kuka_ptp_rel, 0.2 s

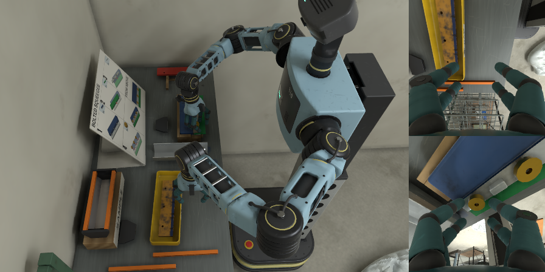R joints 47 48 -64 107 -104 89 1, 390 -162 67, -20 16 -97, -63 -78 0, 35, tips 19 -26 131, 19 26 131, -19 26 131, -19 -26 131. L joints 107 57 -114 117 -87 77 -122, 424 217 175, 0 0 -100, -100 -1 0, 54, tips 19 35 131, 19 -35 131, -19 -35 130, -19 34 131. Torso joints 788. Base. Camera 412 704 1125, -3 -61 -80, -100 4 1

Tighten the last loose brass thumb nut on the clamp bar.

R: PTP_REL {A1 0.00, A2 -0.04, A3 -0.02, A4 0.04, A5 -0.03, A6 0.01, A7 0.07}
R: GRIP(27.5)
R: SET_thumb({thumb_x -0.1, thumb_y 4.1, thumb_z -1.0})
R: SET_index({index_x 0.0, index_y -3.0, index_z -1.7})
R: SET_middle({middle_x 0.0, middle_y -3.0, middle_z -1.6})
R: SET_ring({ring_x 0.0, ring_y 4.2, ring_z -1.0})
